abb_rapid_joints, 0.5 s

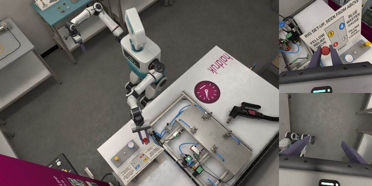R joints -6 124 20 93 -55 99 -167, 379 -442 263, 0 0 -100, 0 -100 0, 128. L joints 81 -1 41 80 112 99 -6, 524 582 250, 22 55 -81, 88 -47 -8, 31. Torso joints 315. Base. Camera 723 865 1740, -26 -36 -90, -74 67 -6
T_ROB_R: MoveAbsJ [-6.3,124.0,19.9,92.9,-55.3,98.6,-166.5], vmax, fine, tool0;
T_ROB_R: g_MoveTo 128.0;
T_ROB_L: MoveAbsJ [80.7,-0.8,41.1,79.9,112.0,98.5,-5.8], vmax, fine, tool0;
T_ROB_L: g_MoveTo 31.2;
Set_torso [315.2];
Set_base [0.0,0.0,0.0];

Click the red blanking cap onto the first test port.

T_ROB_R: MoveAbsJ [-6.2,123.7,19.7,93.2,-55.5,98.4,-166.4], vmax, fine, tool0;
T_ROB_L: MoveAbsJ [86.7,3.5,43.8,89.4,99.2,98.8,-14.4], vmax, fine, tool0;
T_ROB_L: g_MoveTo 0.0;
Set_torso [317.4];
